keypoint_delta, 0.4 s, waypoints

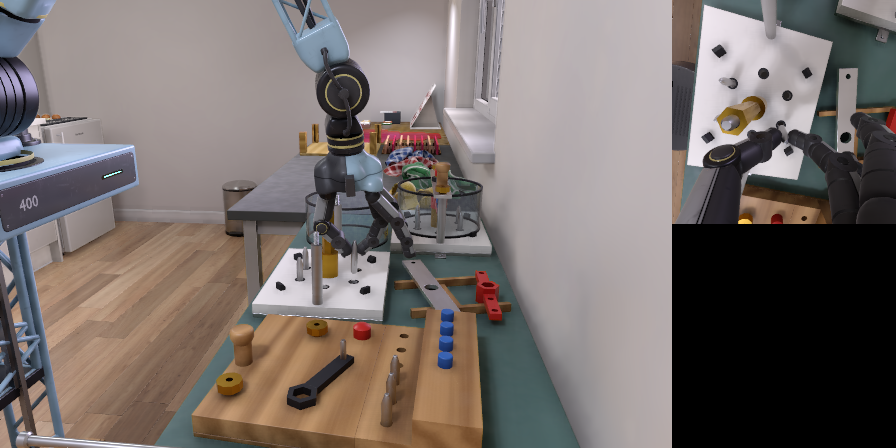R 27 308 890, 7 98 17, 100 -7 2, 6, tips 0 -14 175, 30 95 176, 0 14 177, -30 94 176. Camera 406, 0 29 96, 100 1 0

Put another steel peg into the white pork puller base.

R500502501505499500494500500t500515493i500500500m500476489r500500500
